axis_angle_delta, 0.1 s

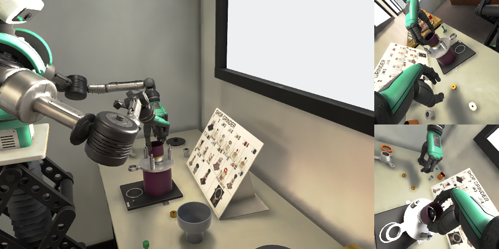R 424 2 205, 0 0 -100, 77 63 0, 54, tips 15 12 124, 24 80 126, 6 80 125, -11 42 56, -22 42 51. L 483 210 166, 0 -1 -100, 0 100 -1, 30, tips 15 -24 124, 24 -69 125, 6 -69 125, -10 -40 66, -21 -39 59. Base. Camera 172 -972 651, 34 87 -35, 93 -37 -2

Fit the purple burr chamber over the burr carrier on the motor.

right position: 0.0 0.0 -0.5; gripper: 3.9; thumb: 0.1 1.5 -0.2; index: -0.1 -0.7 -0.1; middle: 0.0 -0.8 -0.2; ring: 0.0 0.0 0.0; little: 0.0 0.0 0.0
left thumb: 0.0 0.0 0.0; index: 0.0 -0.1 0.0; middle: 0.0 0.0 0.0; ring: 0.0 0.0 0.0; little: 0.0 0.0 0.0
base: 0.0 0.0 0.0
